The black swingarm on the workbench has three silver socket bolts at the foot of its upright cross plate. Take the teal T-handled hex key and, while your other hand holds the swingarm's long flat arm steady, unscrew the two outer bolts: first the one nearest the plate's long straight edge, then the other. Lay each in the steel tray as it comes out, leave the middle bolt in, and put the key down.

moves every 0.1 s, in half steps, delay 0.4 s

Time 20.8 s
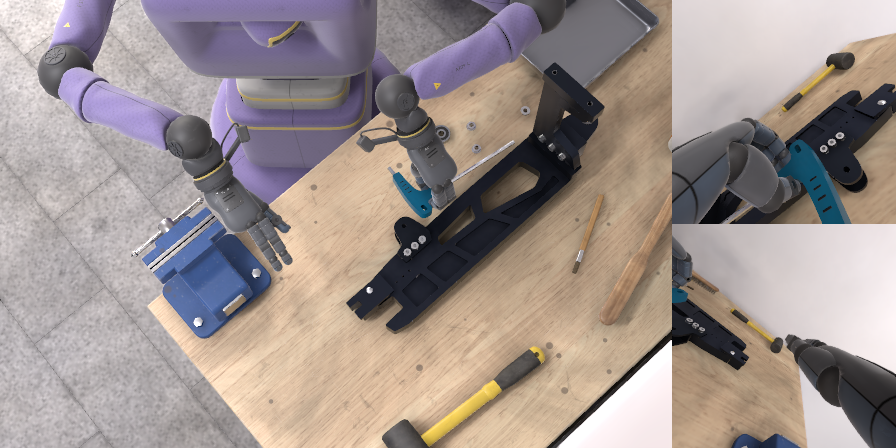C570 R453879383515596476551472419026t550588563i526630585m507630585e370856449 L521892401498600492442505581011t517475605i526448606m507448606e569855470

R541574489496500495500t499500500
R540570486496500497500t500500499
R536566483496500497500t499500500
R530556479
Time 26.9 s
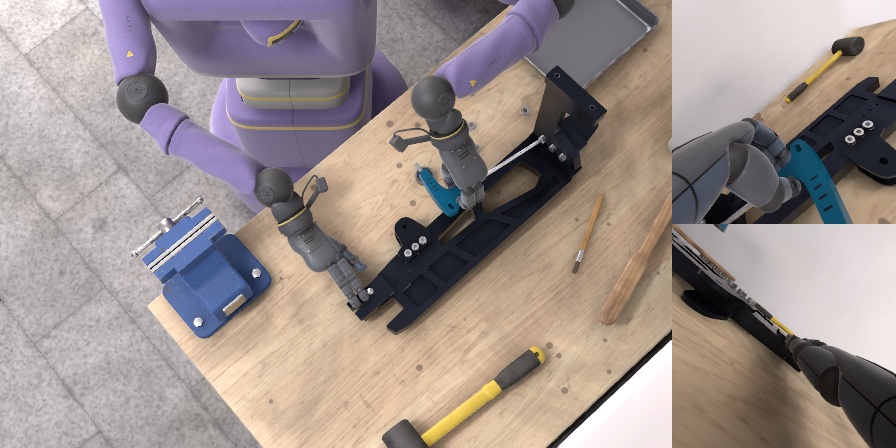C570 R476921374523591465549459423026t551588563i526630585m507630585e394881449 L531893401497600498440500580011t517475605i526448606m507448606e573858475

Ri500486512m500486512 L502448523481510525500
R495526509 L506458522483510521500
Ri500485513m500485513 L505474515
Ri500485513m500485513 L502488508497502504500
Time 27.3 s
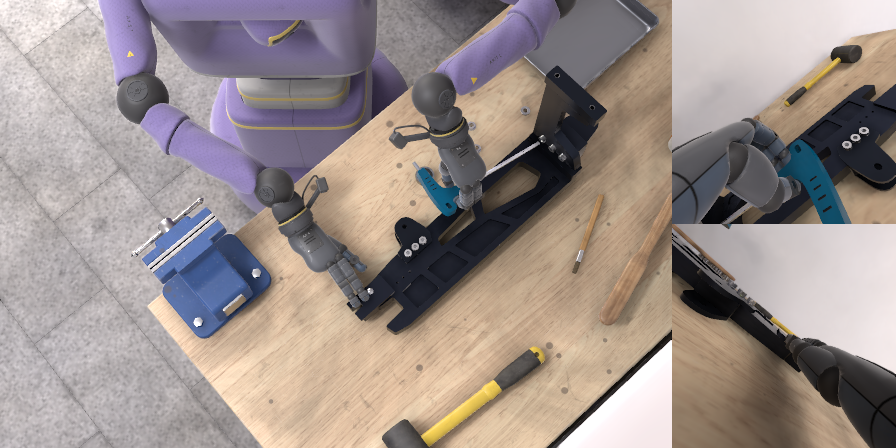C570 R476921374523591465548459423026t551588563i526630584m507630584e394881449 L530888401489599492441500581011t517475605i526448606m507448606e575858478

L499496503t506463481
Ri500486513m500486513 L502496504
R494526510i500485513m500485513 L501494506
L499490507
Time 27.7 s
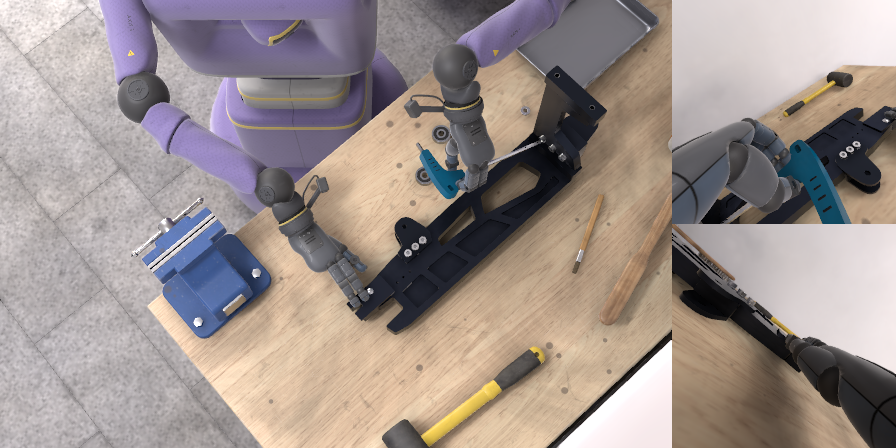C570 R476921373523591466548459423026t551588563i526629584m507629584e394881449 L530883404479597485445501584011t517475605i526448606m507448606e579860484

Ri500485514m500485514 L499490507
L498492505502498499500
L497500499505496496500
Ri500486514m500486514 L497508493507494492500e487488477
